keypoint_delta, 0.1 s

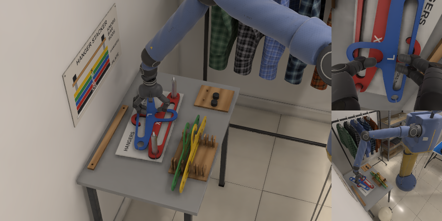R -120 1673 1677, 0 100 0, -100 0 3, 49, tips 0 -36 160, 15 35 161, -15 35 161. Base. Camera 2504, -2 71 71, 100 3 0

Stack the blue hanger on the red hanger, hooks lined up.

R491512501505500500496500499t500500500i500500500m500500500 B500500500
